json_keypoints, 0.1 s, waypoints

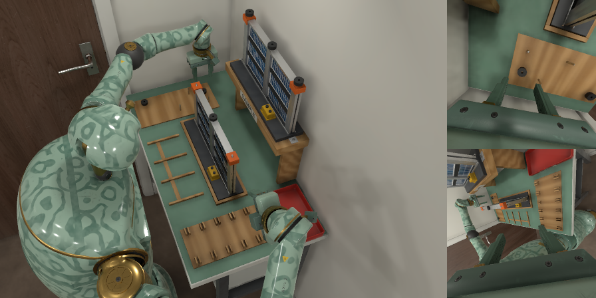R 433 -140 326, -3 70 -71, 4 -71 -70, 69. L 514 610 94, 0 1 -100, -100 -8 0, 53. Base. Camera 176 -625 1259, 20 58 -79, 95 -32 1
{"right": {"points": [436.5, -224.7, 410.9, 431.7, -108.7, 357.1, 435.0, -171.9, 294.4]}, "left": {"points": [514.0, 609.2, 214.0, 477.2, 606.9, 94.0, 550.2, 613.0, 93.9]}, "base": [0.0, 0.0, 0.000]}

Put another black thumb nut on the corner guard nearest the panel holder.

{"right": {"points": [436.2, -226.0, 410.9, 432.3, -109.8, 357.5, 434.3, -172.8, 294.5]}, "left": {"points": [513.8, 608.7, 170.4, 477.6, 606.6, 50.3, 550.6, 612.6, 50.5]}, "base": [0.1, 0.4, -0.001]}
